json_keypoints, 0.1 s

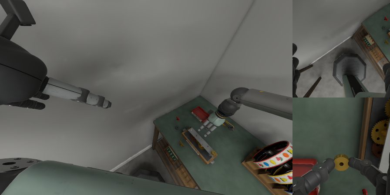R 503 -370 114, 0 1 -100, -71 71 1, 18, tips 0 -19 145, 23 83 144, 0 17 146, -23 83 143. L 243 194 594, 42 0 -91, 0 -100 0, 126, tips 0 76 145, 23 -74 147, 0 -74 147, -23 -74 147. Base. Camera 131 11 752, 66 10 -74, 15 -99 0
{"right": {"points": [503.0, -370.7, 234.0, 516.2, -383.6, 113.9, 489.3, -356.5, 114.1], "thumb": [0.0, -18.5, 144.5], "index": [23.0, 82.8, 143.8], "middle": [0.0, 17.3, 146.0], "ring": [-23.0, 83.5, 143.4]}, "left": {"points": [193.0, 193.4, 702.4, 243.8, 120.7, 593.4, 243.2, 266.8, 593.6], "thumb": [0.0, 75.7, 144.9], "index": [23.0, -74.1, 146.5], "middle": [0.0, -74.1, 146.5], "ring": [-23.0, -74.1, 146.5]}, "base": [0.0, 0.0, 0.000]}

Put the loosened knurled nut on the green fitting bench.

{"right": {"points": [510.7, -402.5, 209.0, 514.1, -413.1, 89.0, 507.3, -390.5, 89.1], "thumb": [0.0, -5.0, 138.5], "index": [23.0, 87.7, 140.2], "middle": [0.0, -3.4, 137.5], "ring": [-23.0, 88.1, 139.4]}, "left": {"points": [193.1, 193.6, 702.5, 243.8, 121.0, 593.4, 243.1, 267.0, 593.7]}}
